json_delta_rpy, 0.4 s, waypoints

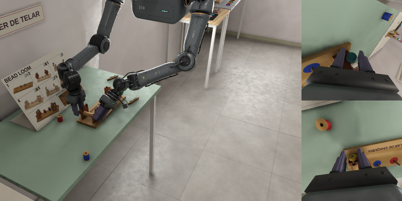R 518 -238 59, -6 -1 -100, -100 1 6, 36. L 515 -117 56, 66 -30 -68, 72 0 69, 41. Base. Camera 1431 608 952, -75 -34 -57, -43 90 1

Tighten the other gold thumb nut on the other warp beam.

{"right": {"position": {"x": -2.0, "y": 1.4, "z": -0.4}, "rotation": {"roll": 0.0, "pitch": -26.9, "yaw": 0.7}}, "left": {"position": {"x": 0.9, "y": 0.2, "z": 1.7}, "rotation": {"roll": -0.1, "pitch": 23.5, "yaw": -0.1}}, "base": {"forward": -0.2, "left": 0.0, "turn_left": 0.0}}
